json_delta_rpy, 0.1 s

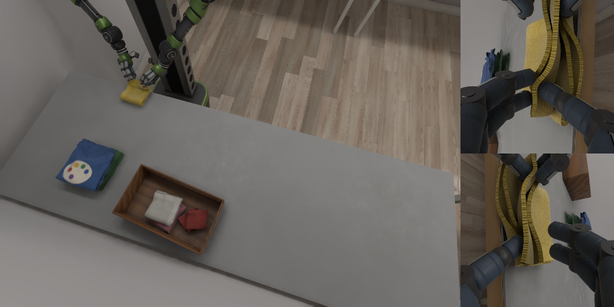R 264 -27 831, 79 53 -30, 36 0 93, 21, tips 0 -19 146, 12 18 147, -12 19 147. L 275 60 829, 79 -53 -30, -36 0 -93, 4, tips 0 11 146, 12 -10 147, -12 -10 147. Base. Camera 887 732 1835, -33 -9 -94, -28 96 1

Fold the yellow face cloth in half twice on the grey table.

{"left": {"position": {"x": 0.3, "y": -0.2, "z": -0.7}, "grip": 0.00, "thumb": {"thumb_x": 0.0, "thumb_y": -1.2, "thumb_z": 0.1}, "index": {"index_x": 0.0, "index_y": 1.3, "index_z": 0.0}, "middle": {"middle_x": 0.0, "middle_y": 1.2, "middle_z": 0.1}}}
